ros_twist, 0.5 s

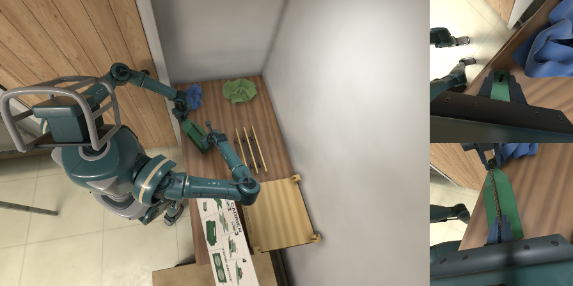R 410 -184 106, 20 54 -81, 94 -35 0, 4. L 483 11 41, -1 2 -100, 94 -35 -2, 31. Base. Camera -24 -460 1179, 37 18 -91, 50 -86 4

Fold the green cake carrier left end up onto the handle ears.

right_twist: {linear: {x: 0.000, y: 0.000, z: 0.000}, angular: {x: 0.00, y: 0.00, z: 0.00}}
right_gripper: {position: 0.000}
left_twist: {linear: {x: -0.030, y: -0.082, z: 0.098}, angular: {x: 0.00, y: 0.00, z: 0.00}}
left_gripper: {position: 0.025}
cmd_vel: {linear: {x: 0.000, y: 0.000}, angular: {z: 0.000}}
